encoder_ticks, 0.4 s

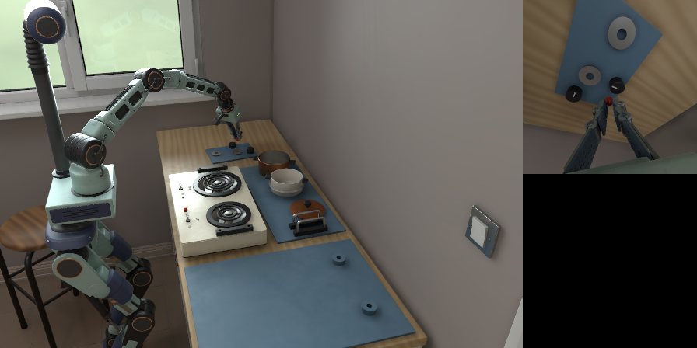R joints -41 57 -17 61 29 43 -32, 655 431 74, 28 31 -91, -74 67 -1, 14. Torso joints 353. Base. Camera 268 -1572 1009, 21 84 -49, 97 -25 0
1586,2692,1857,2740,2382,2532,1683,14,353,0,0,2048

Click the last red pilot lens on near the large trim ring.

1654,2521,1924,3015,2394,2445,1518,7,353,0,0,2048
